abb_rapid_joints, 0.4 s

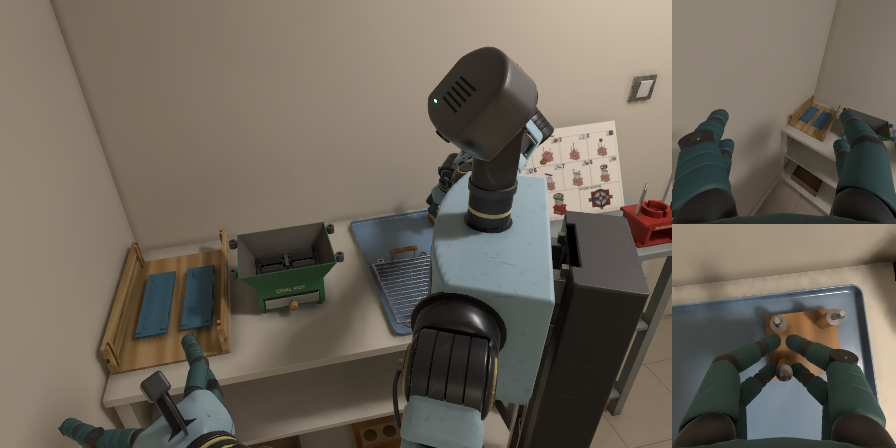R joints 66 113 -112 85 -99 29 -39, 200 -744 63, 17 -39 -91, -92 -40 0, 4, tips 19 -11 130, 19 9 129, -19 15 131, -19 -15 131. L joints -1 42 68 132 -80 89 -97, 367 392 490, 88 -43 -21, -43 -90 6, 112, tips 19 66 131, 19 -66 131, -19 -66 131, -19 66 131. Torso joints 799. Base. Camera 52 622 897, 30 -79 -54, -95 -32 -6
T_ROB_R: MoveAbsJ [66.3,112.6,-111.8,84.8,-99.2,28.6,-38.8], vmax, fine, tool0;
T_ROB_R: g_MoveTo 3.9;
T_ROB_R: Set_thumb [18.7,-10.6,129.8];
T_ROB_R: Set_index [18.6,9.5,128.9];
T_ROB_R: Set_middle [-18.6,15.1,130.7];
T_ROB_R: Set_ring [-18.6,-14.9,130.9];
T_ROB_L: MoveAbsJ [-0.7,41.9,68.2,131.6,-80.3,88.8,-97.4], vmax, fine, tool0;
T_ROB_L: g_MoveTo 111.7;
T_ROB_L: Set_thumb [18.6,66.1,131.0];
T_ROB_L: Set_index [18.6,-66.1,131.0];
T_ROB_L: Set_middle [-18.6,-66.1,131.0];
T_ROB_L: Set_ring [-18.6,66.2,131.0];
Set_torso [798.8];
Set_base [0.0,0.0,0.0];

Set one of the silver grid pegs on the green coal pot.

T_ROB_R: MoveAbsJ [66.2,113.5,-110.6,85.4,-98.9,29.7,-39.5], vmax, fine, tool0;
T_ROB_R: g_MoveTo 1.4;
T_ROB_R: Set_thumb [18.7,-9.4,129.4];
T_ROB_R: Set_index [18.6,8.1,128.4];
T_ROB_R: Set_middle [-18.6,8.7,128.3];
T_ROB_R: Set_ring [-18.6,-7.4,128.3];
